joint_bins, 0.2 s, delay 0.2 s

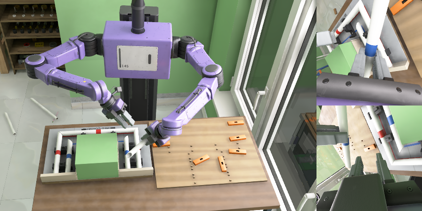R joints 94 50 90 116 84 62 -119, 474 -27 179, 16 62 -77, -18 -75 -64, 31. L joints 100 24 75 65 -10 -102 28, 549 57 159, -35 -46 -81, 51 63 -58, 21. Torso joints 700. Base. Camera 1578 57 1349, -72 3 -69, 0 100 4

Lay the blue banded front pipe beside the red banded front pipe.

124 135 130 135 126 114 139 85 129 131 129 136 126 141 132 0 128 128 128 128
